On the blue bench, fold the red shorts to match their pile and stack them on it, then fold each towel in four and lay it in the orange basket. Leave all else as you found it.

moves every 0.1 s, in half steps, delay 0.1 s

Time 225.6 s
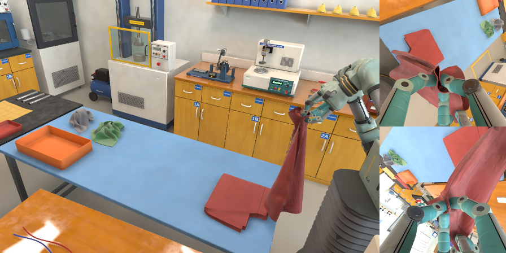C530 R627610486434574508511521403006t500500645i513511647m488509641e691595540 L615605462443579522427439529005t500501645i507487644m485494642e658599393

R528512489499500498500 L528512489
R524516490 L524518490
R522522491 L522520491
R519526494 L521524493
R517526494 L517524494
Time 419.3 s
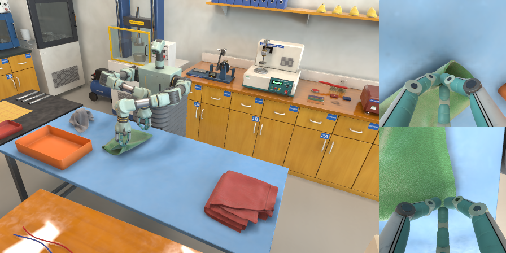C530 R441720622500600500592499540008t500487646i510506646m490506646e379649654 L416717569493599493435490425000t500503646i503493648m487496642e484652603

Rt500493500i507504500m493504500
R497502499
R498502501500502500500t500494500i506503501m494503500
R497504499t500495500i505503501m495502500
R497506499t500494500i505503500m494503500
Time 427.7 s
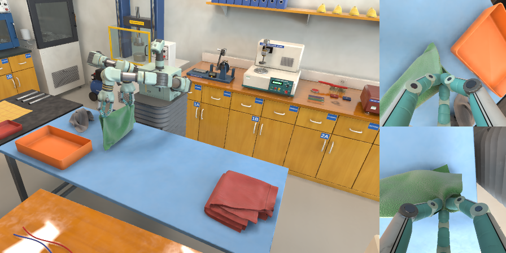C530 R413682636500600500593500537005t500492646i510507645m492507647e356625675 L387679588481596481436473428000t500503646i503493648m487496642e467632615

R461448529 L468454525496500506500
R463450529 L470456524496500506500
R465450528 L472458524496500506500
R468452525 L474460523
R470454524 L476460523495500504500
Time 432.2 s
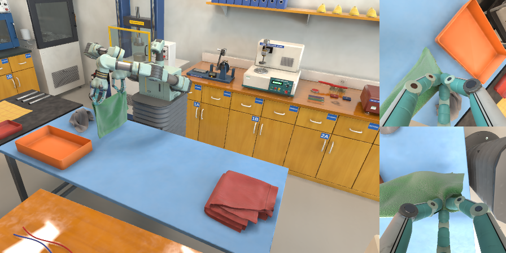C530 R399666645500600500593500537005t500492646i510507645m492507647e347615692 L375665596475594477438466429000t500503646i503493648m487496642e457625625

R468512519 L466516518
R474512517 L471516516503500503500
R494514508 L493516504503500501500
R518516496 L517518494502498499500
R541518484500500500500 L539518483501498496500
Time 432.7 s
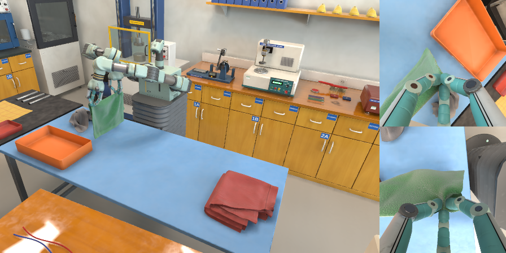C530 R393669648500600500593500537005t500492646i510507645m492507647e343618696 L369669599474594479439467428000t500503646i503493648m487496642e452628627

R553520476 L551520477500498494500
R556522473 L557522475500500494500
R559524474 L559524474500500494500
R561526474 L561526474502500493500
R565528473 L564528471502500493500
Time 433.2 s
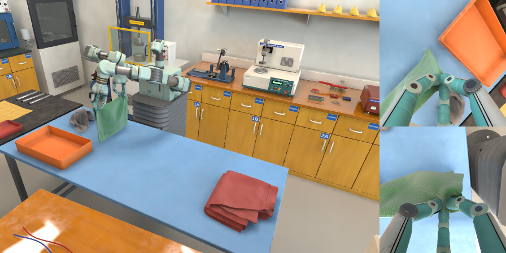C530 R402673644500600500593500537005t500492646i510507645m492507647e347619688 L377674595477595479438469428000t500503646i503493648m487496642e459628621

R566528470 L566528470503500491500
R570530469 L570530469503500491500
R570530469 L570530469503498491500
R572532468 L572532468503498491500
R570536469 L570534469503498491500
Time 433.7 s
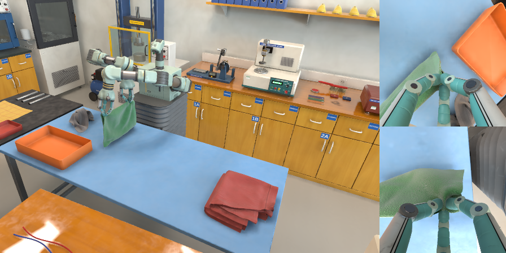C530 R414679638500600500593500537005t500492646i510507645m492507647e356622677 L389680589483597481436474427000t500503646i503493648m487496642e469630615

R570538469 L569538467503500491500
R568544469 L568544469506500492500
R566548470 L566548470506500492500
R564554471 L564554471508500491500
R562556471 L562556471508500491500
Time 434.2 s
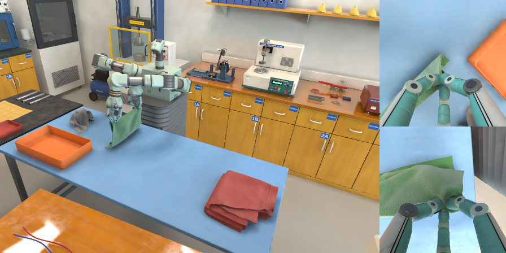C530 R427687632500600500593500537005t500492646i510507645m492507647e367627667 L403688582488598483436480426000t500503646i503493648m487496642e478633610

R561558474 L560558472506500492500
R561558474499500498500 L559558474506500492500
R559560474498500494500 L559560474506500494500
R557560475496500493500 L557558475506500494500
R553560476495500491500 L555560476507500496500
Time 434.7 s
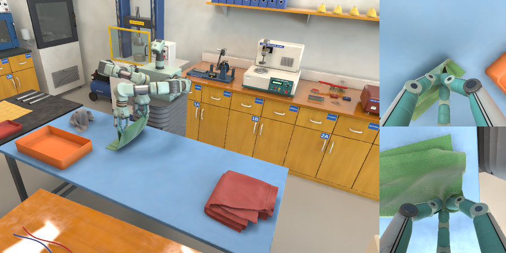C530 R439699626500600500593500537005t500492646i510507645m492507647e377634659 L415699577493599488435487425000t500503646i503493648m487496642e486639606

R551560477495500491500 L553560476505500496500
R551558477496500493500 L551560477505500496500
R551556477496500493500 L551556477505500496500
R551554477496500493500 L551552477505500496500
R549552478496500493500 L551550477506500498500
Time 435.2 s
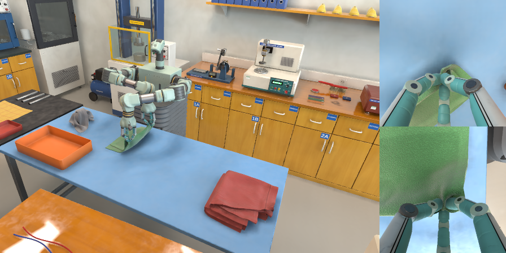C530 R450711621505600498593496537005t500492646i510507645m492507647e384644653 L425711571496600492434492425000t500503646i503493648m487496642e493646603

R548548478496500493500 L552546479
R548544480496500493500 L550544479504498499500
R548540480496500493500 L548540480503500497500
R546536481 L546538481
R544534481496500495500m537476462 L544534481503500497500
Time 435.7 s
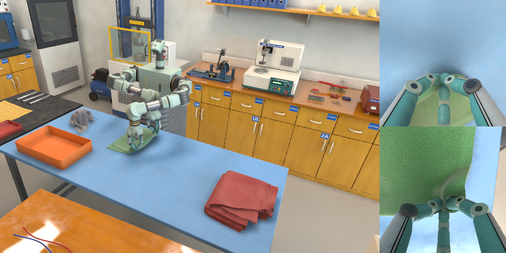C530 R460721616509599496592493537005t500492646i510508645m492507647e392653650 L435721567497600495434495425000t500503646i503493648m487496642e499652601

R539530483496500495500 L541530483
R528520489 L528520489
L517510494
hold
hold
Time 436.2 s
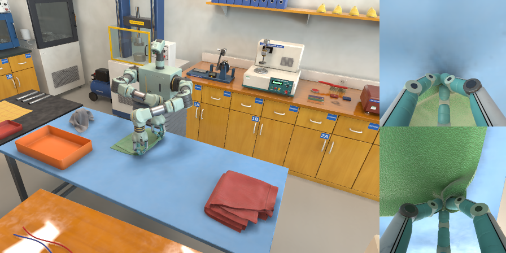C530 R467726612512599494592491538005t500493646i510508645m492507647e398658649 L442727563498600497434497425000t500503646i503493648m487496642e503655601

hold
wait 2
R499498503 L497496503
R497498503 L495496504
hold
hold
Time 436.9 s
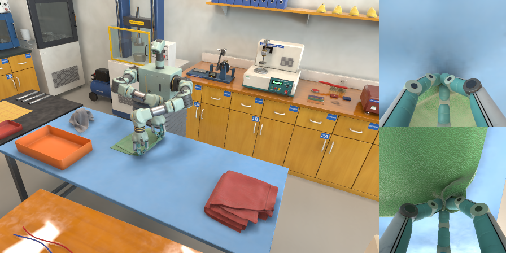C530 R467727612512599494592491538005t500493646i510508645m492507647e398658649 L442727563498600497434497425000t500503646i503493648m487496642e503655601

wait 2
R501498504t500530477
R504498505t500522485i472482478m529481474
R504500505t500505495i489492493m511491491
R504500507t500494501i501499501m497499499
R504500505t500488501i508503502m490504500
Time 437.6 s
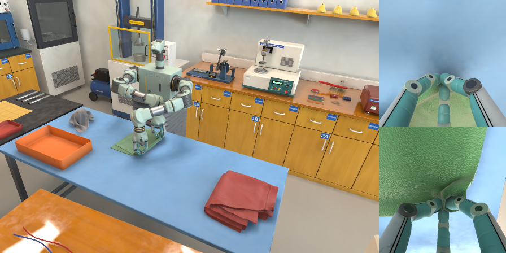C530 R467727613512599494592491538006t500490646i510507645m491506647e398658649 L442727563498600497434497425000t500503646i503493648m487496642e503655601

R504498505t500492501i505502501m493503500
Rt500486500i512506501m488506500
R501496504t500493500i507504500m493504500
R499496504t500496500i505503500m496503500
Rt500499500i502501500m498501500
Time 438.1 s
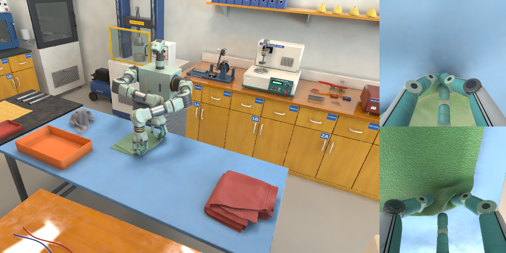C530 R468727613512599494592491538033t500475647i521512647m479512646e398658648 L442727563498600497434497425000t500503646i503493648m487496642e503655601

R499488504
R499478504t500498500i502501500m498501500
R497462505
R497450505t500497500i503502500m497502500
R496440506t500498500
